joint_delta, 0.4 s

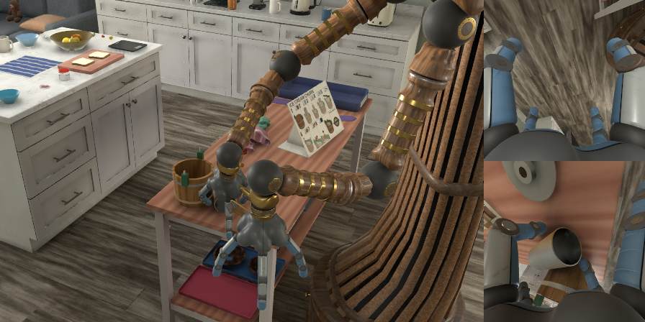R joints -2 53 -93 57 46 -91 62, 638 19 696, 4 -44 -90, 99 10 0, 98, tips 0 -59 179, 145 0 159, 0 59 179, -146 0 157. L joints 21 13 11 102 -3 -115 57, 542 514 820, 0 0 -100, 0 -100 0, 195, tips 0 110 179, 110 0 179, 0 -110 179, -110 0 179. Torso joints 415. Base. Camera 615 1502 1714, -2 -87 -50, -100 1 2

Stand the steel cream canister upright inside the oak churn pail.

R500500500500500500500462t500515500i501500499m500484500r500500500 B500500500
